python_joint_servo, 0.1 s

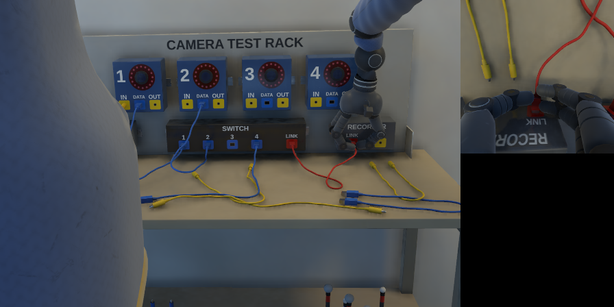R joints 87 54 -108 55 -61 13 12, 910 -707 848, 19 7 -98, 10 99 9, 6, tips 0 -17 159, 15 8 159, -15 14 160. Torso joints 751. Camera -501 -284 1294, 95 -5 -30, -6 -100 -3
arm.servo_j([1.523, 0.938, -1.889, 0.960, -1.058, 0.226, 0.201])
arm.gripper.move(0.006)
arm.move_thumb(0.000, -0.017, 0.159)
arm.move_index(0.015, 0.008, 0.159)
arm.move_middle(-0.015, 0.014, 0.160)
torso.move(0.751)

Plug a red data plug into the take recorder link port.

arm.servo_j([1.520, 0.921, -1.891, 0.930, -1.058, 0.237, 0.192])
arm.gripper.move(0.000)
arm.move_thumb(0.000, 0.001, 0.147)
arm.move_index(0.015, -0.007, 0.151)
arm.move_middle(-0.015, -0.002, 0.151)
